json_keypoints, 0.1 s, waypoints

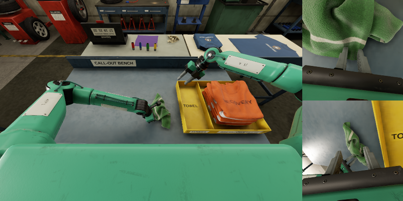R 604 -208 1021, 0 51 -86, -18 -84 -50, 50. L 430 -24 818, 10 -38 -92, -98 -22 -1, 22. Base. Head 0 56. Camera 127 -1 1496, 56 0 -83, 0 -100 0
{"right": {"points": [603.2, -269.3, 1124.1, 610.2, -178.1, 1038.7, 597.3, -237.6, 1003.2]}, "left": {"points": [418.5, 22.1, 928.1, 409.4, -28.6, 817.7, 450.4, -19.4, 818.1]}, "base": [0.0, 0.0, 0.000], "head": [0.001, 0.976]}

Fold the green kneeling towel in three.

{"right": {"points": [603.1, -269.2, 1124.0, 610.1, -177.5, 1039.2, 597.4, -236.8, 1003.4]}, "left": {"points": [417.3, 21.9, 925.7, 409.0, -28.5, 815.1, 449.8, -19.2, 815.8]}, "base": [0.0, 0.7, 0.000], "head": [0.008, 0.976]}
